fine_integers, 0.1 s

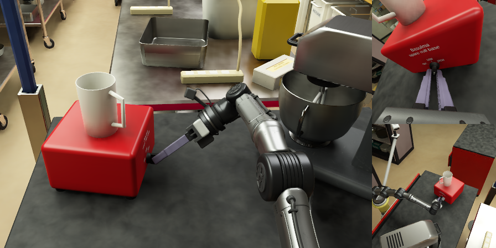R 602 134 50, -6 82 -57, 82 -28 -50, 12. Camera -65 215 604, 81 -18 -56, -20 -98 2
60207,13379,5037,-19447,-10621,-4804,1192

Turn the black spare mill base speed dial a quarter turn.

60138,13561,4929,-19377,-10566,-4808,2992
